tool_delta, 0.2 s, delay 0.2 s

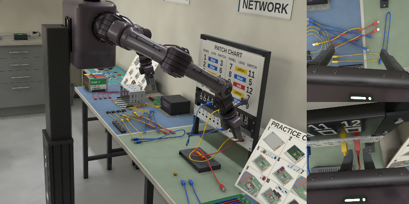R 403 635 1481, 45 87 20, 41 0 -91, 23. L 11 547 1951, 24 97 6, 25 0 -97, 110. Base. Camera 805, 1 31 95, 100 -4 0

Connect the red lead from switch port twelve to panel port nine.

R465500428500500500500 L500500500 B500500500
